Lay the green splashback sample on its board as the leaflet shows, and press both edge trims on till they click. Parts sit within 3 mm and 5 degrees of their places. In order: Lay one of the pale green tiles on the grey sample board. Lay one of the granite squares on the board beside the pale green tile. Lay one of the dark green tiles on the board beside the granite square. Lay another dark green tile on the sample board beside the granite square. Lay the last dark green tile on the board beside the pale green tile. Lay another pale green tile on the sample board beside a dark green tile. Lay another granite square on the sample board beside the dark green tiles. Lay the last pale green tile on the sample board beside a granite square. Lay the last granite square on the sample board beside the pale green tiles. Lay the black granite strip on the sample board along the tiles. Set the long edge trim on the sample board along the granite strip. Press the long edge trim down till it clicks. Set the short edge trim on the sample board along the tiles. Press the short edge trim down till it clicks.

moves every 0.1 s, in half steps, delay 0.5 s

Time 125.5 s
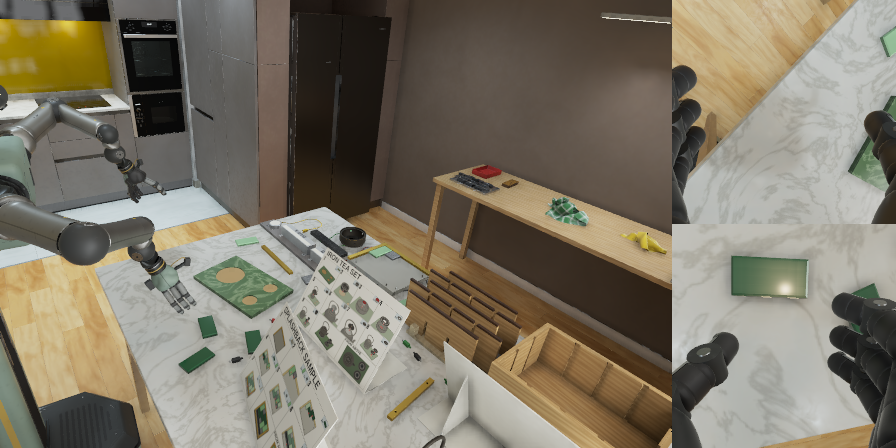C529 R395736526541590514550491414062t500459645i523539647m500539646r477539647e369638452 L319709667536587533593469480113t500566645i523436647m500435647r477435647e227627678

B524438481
B523440482
B521443483
B520447484
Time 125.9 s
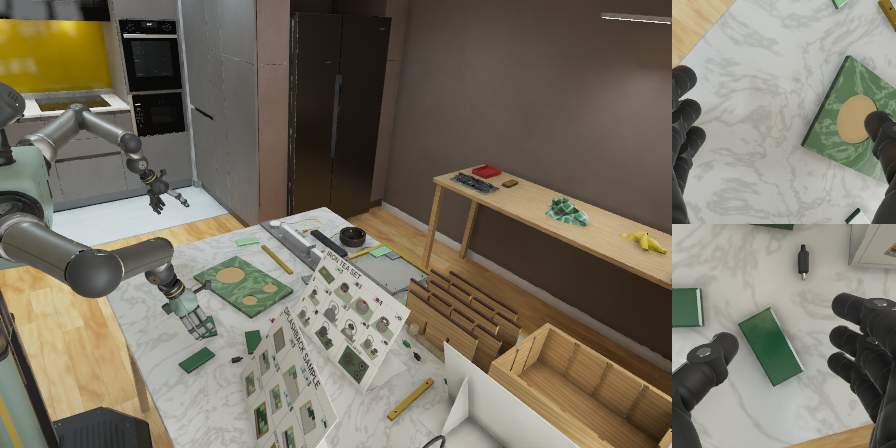C529 R418737497541590512544491411062t500459645i523539647m500539646r477539647e388638425 L351709642538587530592469474113t500566645i523436647m500435647r477435647e259627660

B518452485
B516457487
B514464489
B511471491
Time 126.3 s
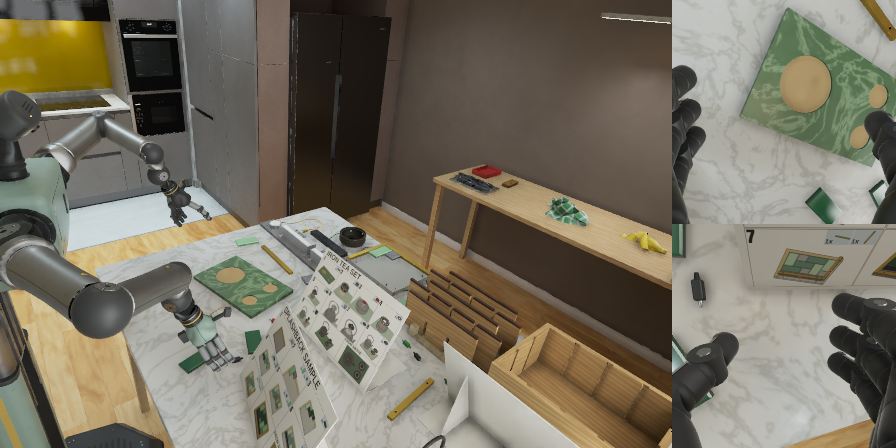C529 R439737469542590509539491408062t500459645i523539647m500539646r477539647e404638399 L380709618540587528590469469113t500566645i523436647m500435647r477435647e290627641

B508478493
B506485495
B503493498
hold
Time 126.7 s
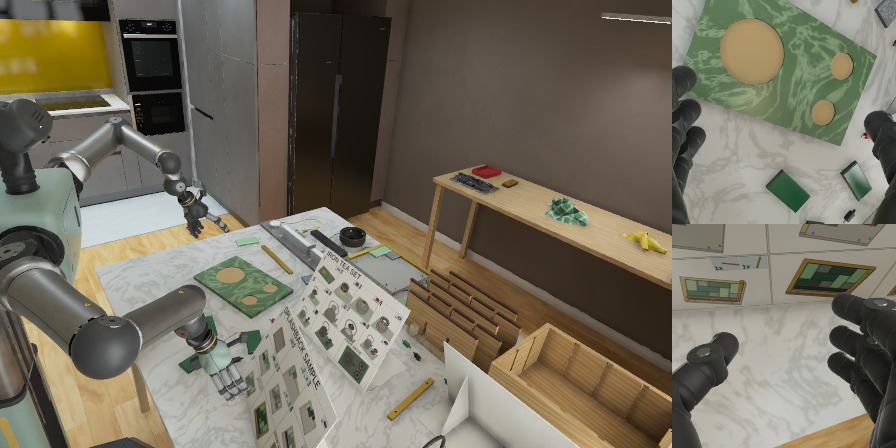C529 R453737447542590508535492407062t500459645i523539647m500539646r477539647e416638377 L401709598541587527589469465113t500566645i523436647m500435647r477435647e312627624

hold
hold
hold
hold
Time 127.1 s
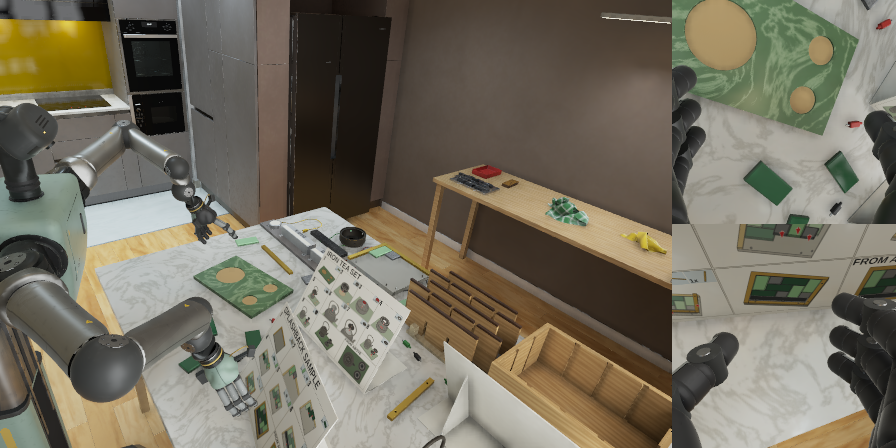C529 R458737438542590507533492406062t500459645i523539647m500539646r477539647e421638367 L409709590541587526588469463113t500566645i523436647m500435647r477435647e323627616

hold
hold
hold
L499500496500502500500t500501500i500499500m500499500r500499500
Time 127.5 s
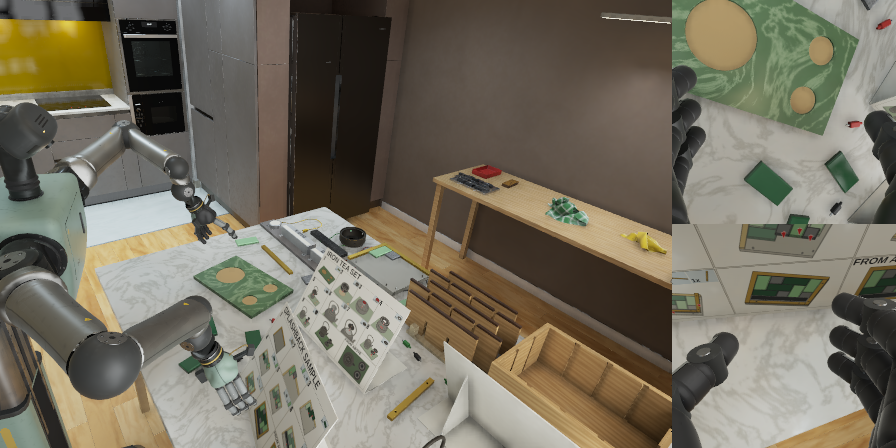C529 R458736438543590507533491406062t500459645i523539647m500539646r477539647e421638366 L408709590541587526588469463113t500566645i523436647m500435647r477435647e324627616

L511508482501508502500t500504500i500495500m500496500r500496500
L525516462503516501500
L540526442503524503500t500503500
L548532431503530503500
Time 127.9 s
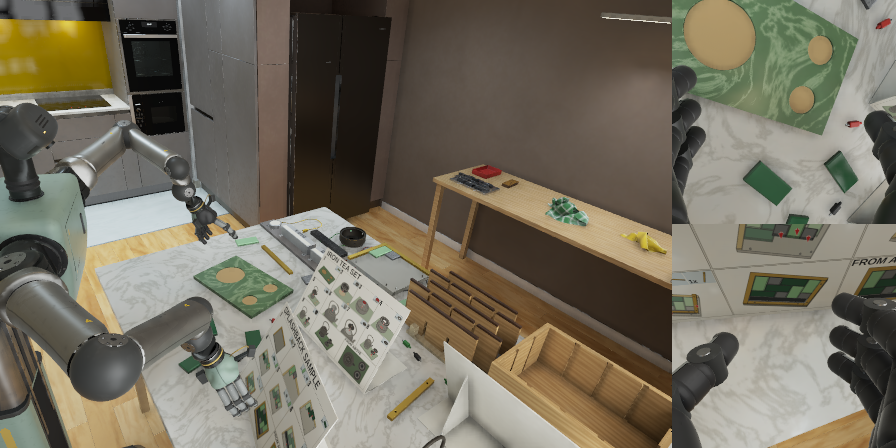C529 R458737438542590507533491406062t500459645i523539647m500539646r477539647e421638366 L409709590541587526588469463113t500566645i523436647m500435647r477435647e324627616

L550536424503534503500e580502475
L550538424503534503500e581504471
L549540426505534503500
L550542428504532501500
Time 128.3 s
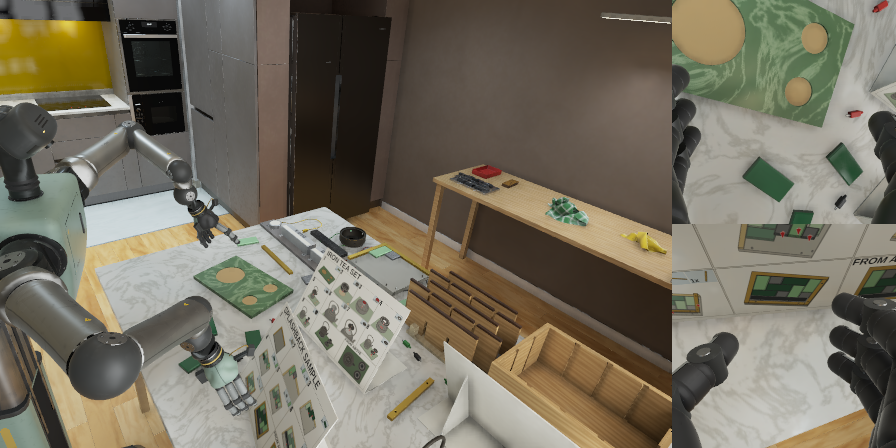C529 R458736438542590507533491406062t500459645i523539647m500539646r477539647e421638366 L413712584542588523585471456120t500570645i523431647m500432647r477432647e329627615

L548544429504532501500
L546548430504532501500
L547552432504530501500e566526457
L547554432506530498500
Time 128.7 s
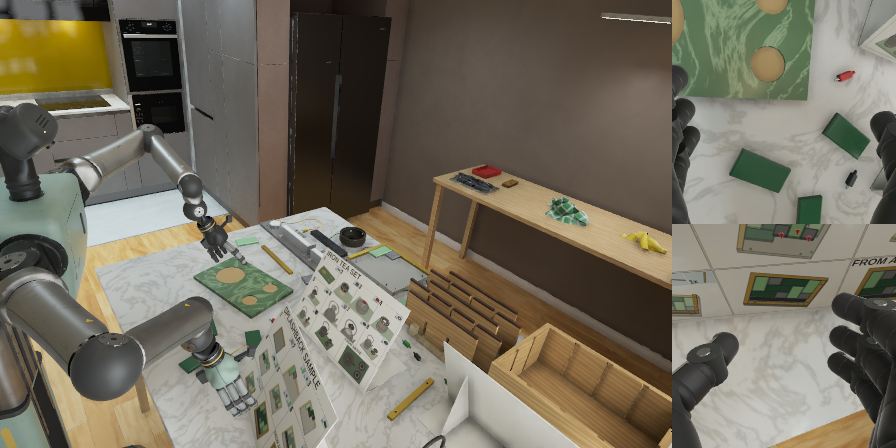C529 R458737438542590507533491406062t500459645i523539647m500539646r477539647e421638366 L425721568544589515572475435121t500570645i523431647m500431647r477431647e346627610

L545554434506530498500
L542556437506530498500
L539552440503528497500
L533544449503522497500
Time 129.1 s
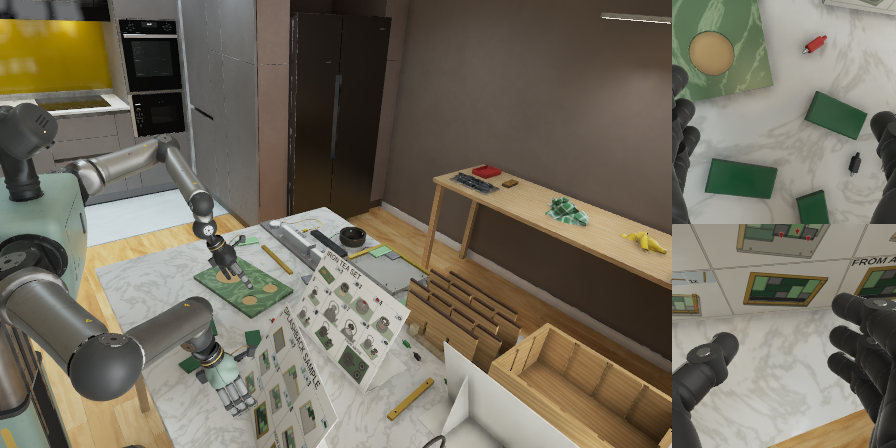C529 R458737438542590507533491406062t500459645i523539647m500539646r477539647e421638366 L436731552545589508554479419121t500571645i523431647m500431647r477431647e362633602

L523532463504516499500
L515520476502512499500
L507510489
hold
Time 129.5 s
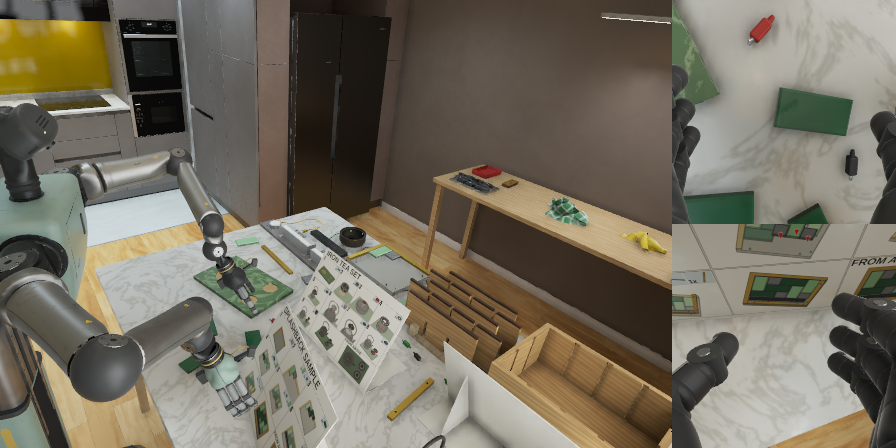C529 R458737438542590507533491406062t500459645i523539647m500539646r477539647e421638366 L445742538547588502537483409121t500571645i523431647m500431647r477431647e375640591

hold
hold
hold
hold
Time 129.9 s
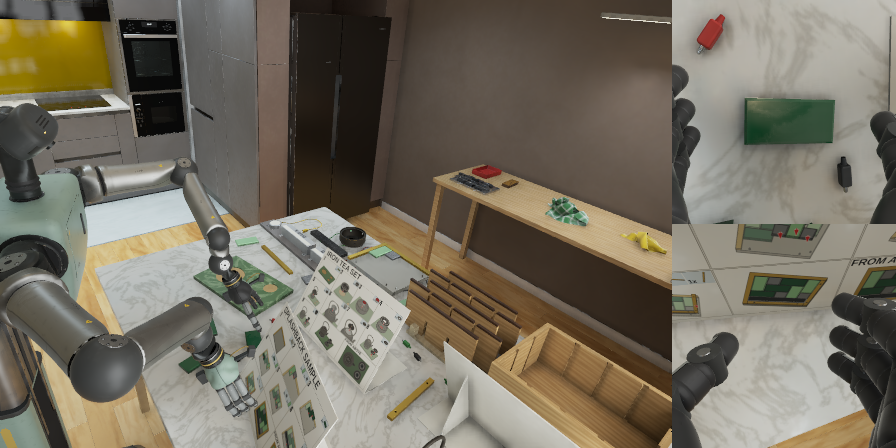C529 R459737438542590507533491406062t500459645i523539647m500539646r477539647e421638366 L452751529547588498524485404121t500571645i523431647m500431647r477431647e381645584

hold
L497498503
hold
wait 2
L499506498501500508500
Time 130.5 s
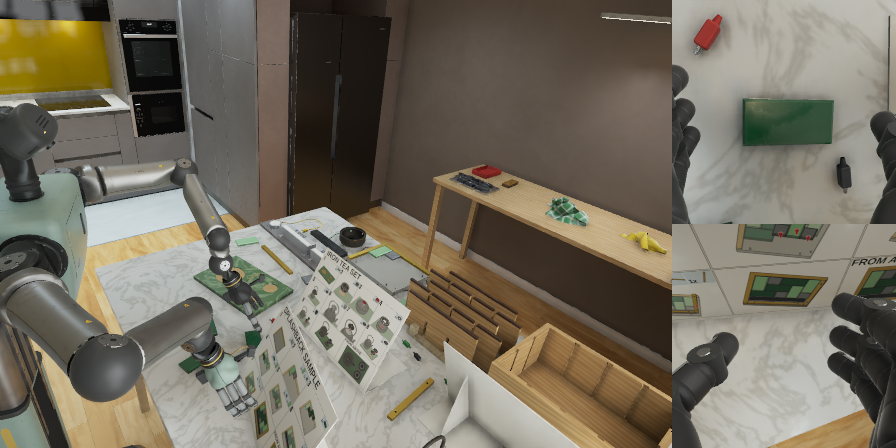C529 R458737438542590507533491406062t500459645i523539647m500539646r477539647e421639366 L452751529547588498524484404121t500571645i523431647m500431647r477431647e381646584

L500514494501500516500
L501520491501500523500
L502522489502500525500
L502522489502500525500
L501522489502500525500
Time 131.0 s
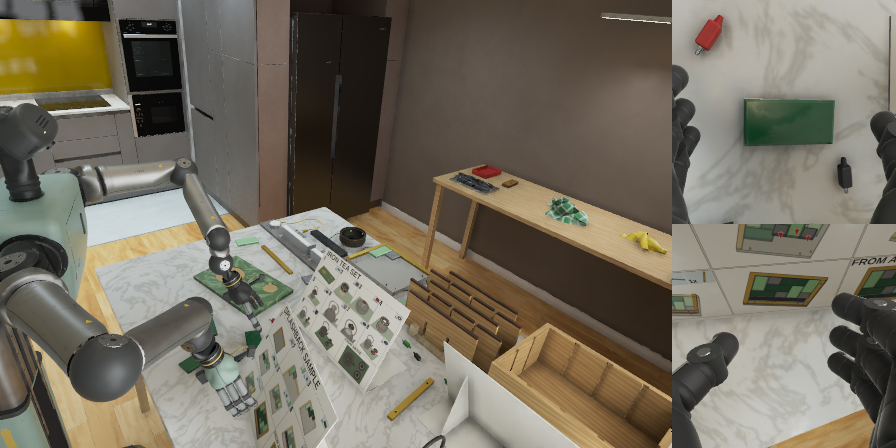C529 R458737438542590507533491406062t500459645i523539647m500539646r477539647e421639366 L452751529547588498524484404121t500571645i523431647m500431647r477431647e381646584

L499522492502500525500
L501522491500500525500
L501524491502500525500
L501526491502500525500
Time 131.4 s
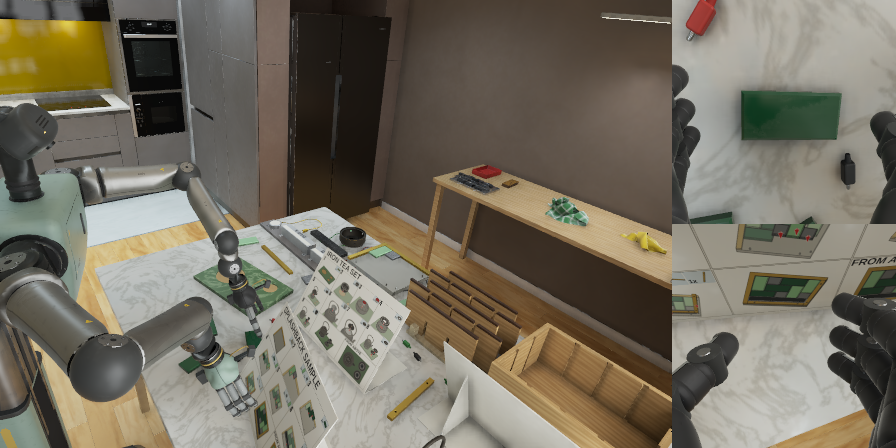C529 R458737438542590507533491406062t500459645i523539647m500539646r477539647e421639366 L452755527533594499526490404121t500571645i523431647m500431647r477431647e386647576

L499528492502500518500
L499532496501500510500
L497530499
L496524501
